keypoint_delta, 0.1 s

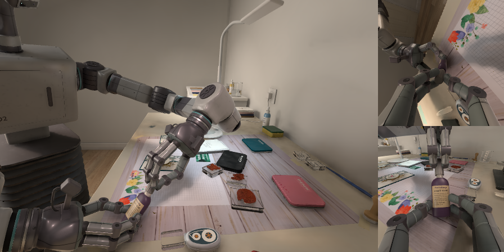R -119 299 301, 79 34 52, 56 -5 -82, 29, tips 0 -23 145, 12 22 146, -12 23 146. L -66 241 342, -57 67 -48, 52 74 43, 4, tips 0 12 145, 12 -10 146, -12 -10 147. Camera 328, 1 31 95, 100 -2 0

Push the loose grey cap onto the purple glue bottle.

R501499501509499488492500513t500520493i500486496m500482494 L499501499497496498502503502t500481491i500515493m500517492
